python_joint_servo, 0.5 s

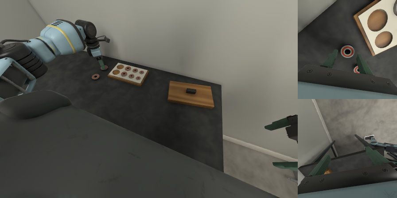R joints 147 71 -118 128 -84 84 -36, 395 -329 909, -1 0 -100, -100 0 1, 110. L joints 105 55 -77 57 82 -87 -41, 585 533 822, 0 0 -100, -67 -74 0, 59. Torso joints 370. Base. Head 23 57. Camera 192 27 1257, 50 21 -84, 39 -92 0
right.servo_j([2.570, 1.241, -2.057, 2.228, -1.458, 1.467, -0.626])
right.gripper.move(0.110)
left.servo_j([1.838, 0.966, -1.345, 0.998, 1.440, -1.512, -0.720])
left.gripper.move(0.059)
torso.move(0.370)
base.move(0.000, 0.000, 0.000)
head.move(0.400, 0.999)

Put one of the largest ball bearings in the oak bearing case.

left.servo_j([1.825, 0.955, -1.396, 0.977, 1.466, -1.454, -0.725])
left.gripper.move(0.056)
